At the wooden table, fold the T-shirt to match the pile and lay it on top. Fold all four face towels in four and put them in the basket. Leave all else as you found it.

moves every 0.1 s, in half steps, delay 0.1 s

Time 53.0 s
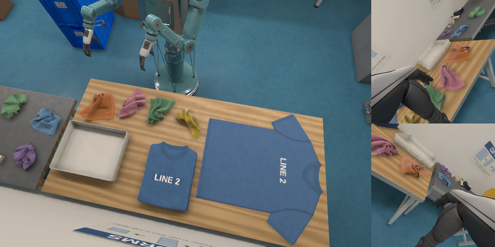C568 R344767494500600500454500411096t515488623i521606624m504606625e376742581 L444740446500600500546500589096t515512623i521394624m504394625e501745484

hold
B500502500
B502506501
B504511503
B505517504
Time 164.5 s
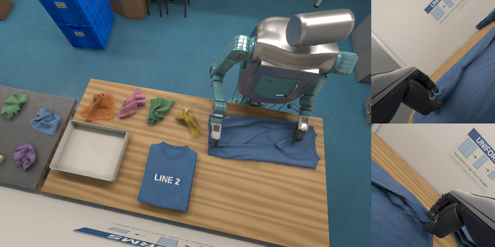C568 R543792335492593463482462409017t515530625i521562625m504562626e550767447 L666790345490586449517552584017t515469624i521438625m504437625e716751449

Rt500497500i500504500m500504500 Lt500504500i500496500m500496500
Lt500504500
R500500502
hold
hold
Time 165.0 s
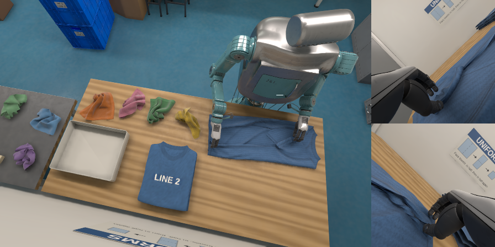C568 R543792335492593463482462409023t515528625i521566625m504566626e550767447 L666790345490586449517552584024t515473624i521434625m504434625e716751449

Rt500499500m500501500 Lt500501500i500499500m500499500
Rt500496500i500504500m500504500 Lt500504500i500497500m500496500
hold
hold
L502500498i500499500
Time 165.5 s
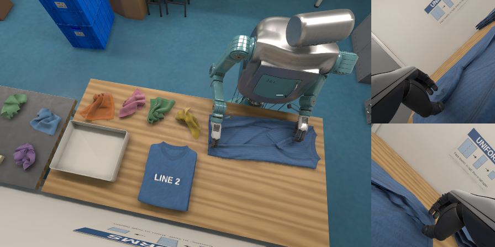C568 R543792336492593463482462409030t515524625i521570625m504569626e550767447 L666790345490586449517552584030t515476624i521431625m504430625e716751449

hold
Rt500499500m500501500 L500500500t500501500i500499500
Rt500498500i500502500m500502500 Lt500502500i500498500m500499500
hold
Ri500501500
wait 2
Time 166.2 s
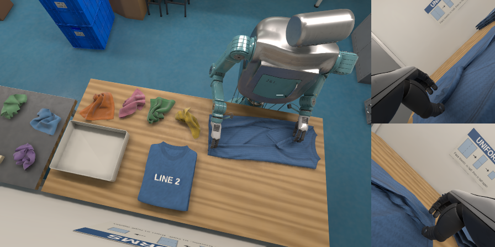C568 R543792336492593463482462409035t515522625i521572625m504572626e550767447 L666790345490586449517552584034t515478624i521428626m504429626e716751449

R500490502 L500490502
R501480506502500500500 L501480504
R502466508504500499500 L503470505
R502458510506500499500 L505466503
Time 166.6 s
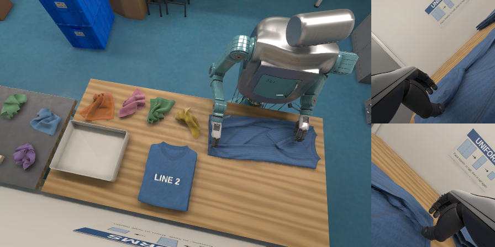C568 R544789336493593464482463409035t515522625i521572625m504572626e550767447 L666787345490586449517552584035t515478624i521428626m504429626e717751449

R503454505507500496500 L504470499
R504454501509500496500 L505480493502500500500
R507454496512500498500 L508486480504500499500
R511456494514500497500 L512488467504500499500
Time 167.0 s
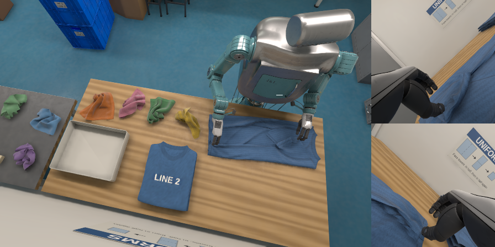C568 R544779338494595469481469407035t515522625i521572625m504572626e547767444 L667782344490586450517551585035t515478624i521428626m504429626e720750447

R515460493514500497500 L512490457504500499500
R517466495512500498500 L512494457504500499500
R515474495510500498500 L511498463
R510482498 L507498472502500500500
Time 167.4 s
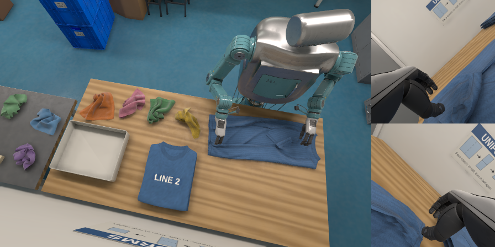C568 R548772337496597478481478404035t515522625i521572625m504572626e545767433 L670780336491588453517548586035t515478624i521428626m504429626e726753436

R506490499504498499500 L503498485
hold
R500500500500500500500
hold
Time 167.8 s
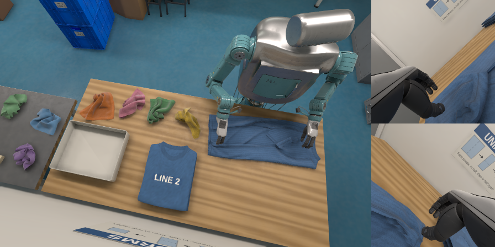C568 R549770337496598481482480404035t515522625i521572625m504572626e544767429 L670780333491588453517548586035t515478624i521428626m504429626e727754432

hold
R500498500
R500488500e498488498 L500488500e477498517
R500470500e498472500 L500472500e454492534
R498458500e498458500 L500458502e446482535
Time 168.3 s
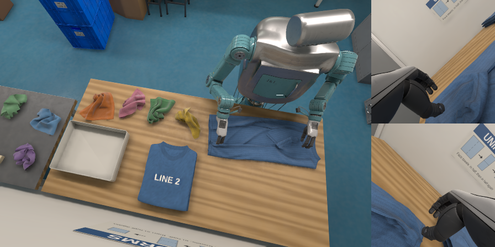C568 R549769337496598480481480404035t515522625i521572625m504572626e544767429 L671779333491588453517548586035t515478624i521428626m504429626e726754433

R500458500e498454502 L500458502e451476530
R500468500e501460504 L500466500e456476523
R500484500e501476504 Le461488518
hold
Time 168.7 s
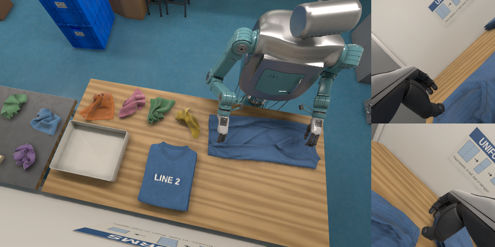C568 R549760337496598480481480404035t515522625i521572625m504572626e544758429 L670770333491588453517548586035t515478624i521428626m504429626e715750439

hold
hold
hold
L500498500
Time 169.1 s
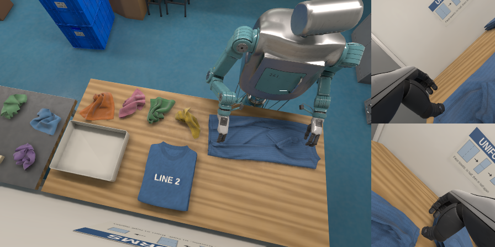C568 R549760337496598480481480404035t515522625i521572625m504572626e544757429 L670770333491588453517548586035t515478624i521428626m504429626e713750441

B500500503
B499499512
B497498523
R500500500 B496497533
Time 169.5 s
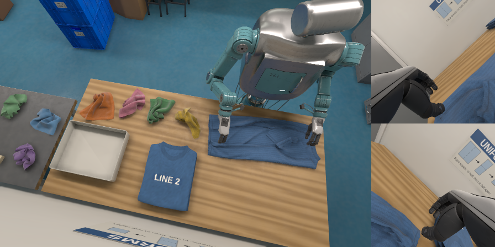C568 R551760335497598480484480403035t515522625i521572625m504572626e544757428 L673770334492588453515548587035t515478624i521428626m504429626e712750442

B496496543
B495495552
B494495560
B493494566
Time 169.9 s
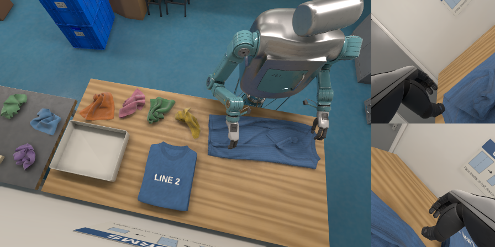C568 R564760327500598480497480402035t515522625i521572625m504572626e544757420 L685770344499588452503548588035t515478624i521428626m504429626e710750454

B493493571
B493493575
B493493578
B492493579
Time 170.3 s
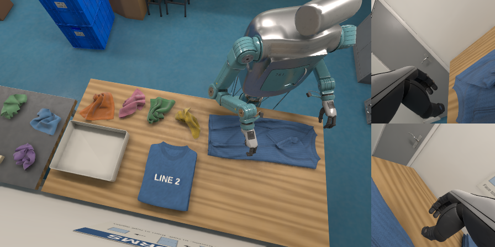C568 R587760318504598480519480404035t515522625i521572625m504572626e547757405 L701770361509588453483548586035t515478624i521428626m504429626e702750474

B492493578
B492493575
B493493572
B494494567
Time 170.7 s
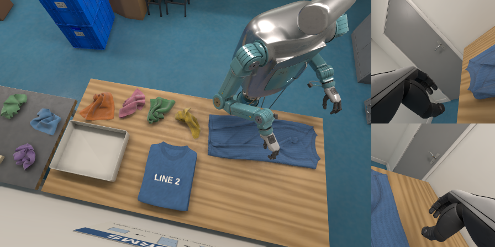C568 R613760315508598482541480411035t515522625i521572625m504572626e554757390 L714770384520588457464548580035t515478624i521428626m504429626e688750494

B494495561
B495495553
B496496544
B496497535
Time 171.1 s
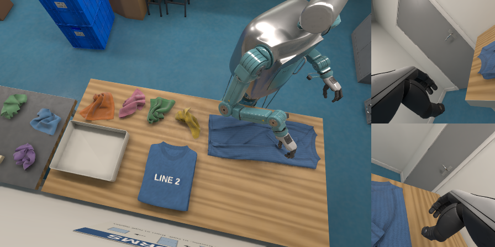C568 R633760317512598484556480420035t515522625i521572625m504572626e562757379 L720770402527588461450548572035t515478624i521428626m504429626e674750506

B497498525
B499499514
hold
hold
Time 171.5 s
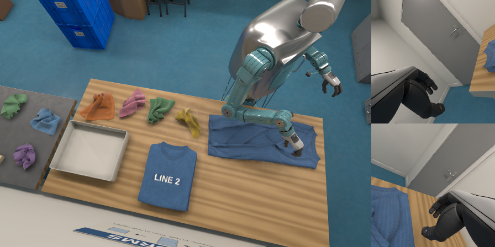C568 R640760319513598484561480424035t515522625i521572625m504572626e566757375 L721770409530588463445548569035t515478624i521428626m504429626e667750511

hold
hold
hold
R517500495500494502500t500499500i500501500m500501500 L494500479503494504500i500499500m500499500
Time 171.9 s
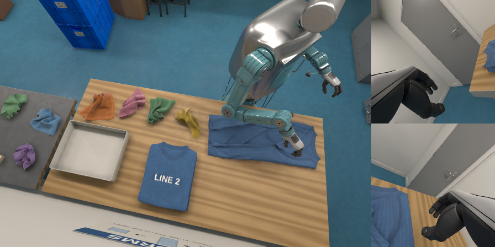C568 R640760318513598484561480423035t515522625i521572625m504572626e566757375 L721770409530588463445548569035t515478624i521428626m504429626e667750511

R538502488503490504500t500498500i500502500m500502500 L487500456507490507500t500502500i500498500m500498500e493534436
R562506482505484503500 L478500431511484512500e510544404
R575508477505478505500t500498500i500502500 L475500415513478516500i500498500m500498500e523546381
R581510478505474505500t500498500i500502500m500502500 L472496412514474518500t501502500i500498500m500498500e525538367
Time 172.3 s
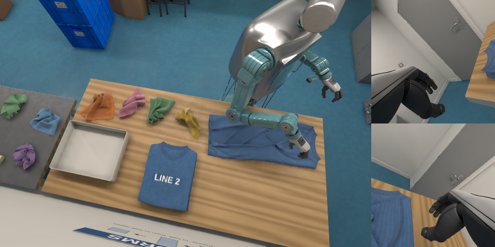C568 R649761316512599488568483429038t515521625i521573625m504574626e572756370 L718770399527592470436540566038t515480624i521427626m504427626e667756499

R575510479505476503500 L472496418513478516500e529524376
R546508487502486502500 L480496449508486511500e557510430
R518502497 Lt500501500e590498482
L500500500e607488507
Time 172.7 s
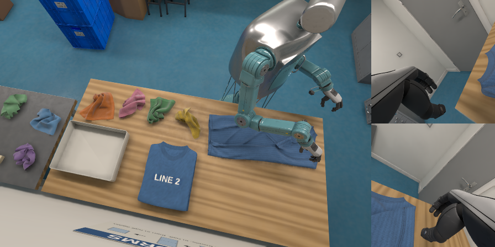C568 R661763312510599492578487438041t515519624i521575625m504575626e582753361 L713770385522596481425529559041t515481624i521425626m504425626e674761476

Le609480507
Le604474500
L500500500e598468493
Le593462488
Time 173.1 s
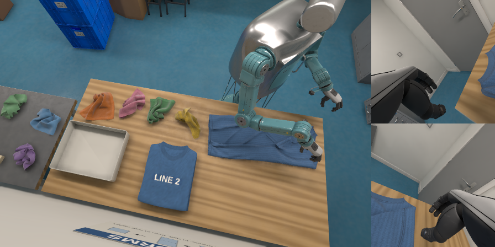C568 R662762312510599492578487438041t515519624i521575625m504575626e582753361 L713770385522596481425529559041t515481624i521425626m504425626e697758477

Le588456483
Le581454478
Le575450475
Le568448472
